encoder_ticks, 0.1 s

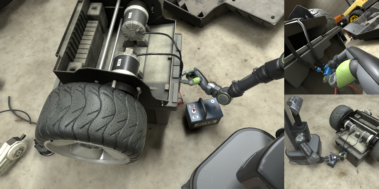R joints 85 55 41 101 -58 61 53, 549 -137 221, 64 76 -11, 77 -63 10, 14, tips 15 29 113, 26 60 112, 7 58 114, -12 47 55, -25 45 51. Torso joints 122. Camera 172 295 1119, 42 -23 -88, -63 -77 -10
3016,2673,2510,3196,1391,2743,2646,14,15,29,113,26,60,112,7,58,114,-12,47,55,-25,45,51,122

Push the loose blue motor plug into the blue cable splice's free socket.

3017,2670,2514,3223,1445,2782,2544,0,19,53,105,24,48,108,6,48,109,-12,47,55,-25,45,51,122
